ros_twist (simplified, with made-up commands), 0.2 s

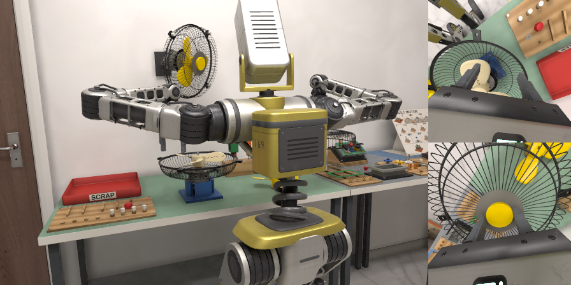R 327 -435 237, 0 0 -100, 65 76 0, 54. L 365 206 214, 0 1 -100, 76 65 0, 81. Base. Camera -719 464 407, 92 -36 -16, -37 -93 -4

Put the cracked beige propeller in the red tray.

right_twist: {linear: {x: 0.000, y: 0.000, z: 0.000}, angular: {x: 0.00, y: 0.00, z: 0.00}}
right_gripper: {position: 0.044}
left_twist: {linear: {x: 0.000, y: 0.000, z: 0.000}, angular: {x: 0.00, y: 0.00, z: 0.00}}
left_gripper: {position: 0.081}
cmd_vel: {linear: {x: 0.000, y: 0.000}, angular: {z: -0.07}}
